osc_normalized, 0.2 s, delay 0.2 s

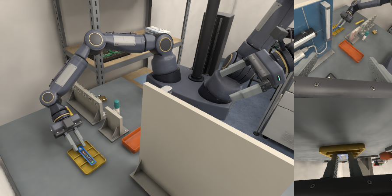R 637 -184 26, 12 82 -57, -99 14 0, 21. L 379 228 359, 37 -70 -61, -85 -52 8, 110. Base. Camera 912 297 625, -69 -45 -57, -58 81 6

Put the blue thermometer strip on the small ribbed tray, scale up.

[-0.002, 0.001, -0.004, 0.000, 0.000, 0.000, 0.34, 0.000, 0.000, 0.000, 0.000, 0.000, 0.000, -1.00, 0.000, 0.000, 0.000]
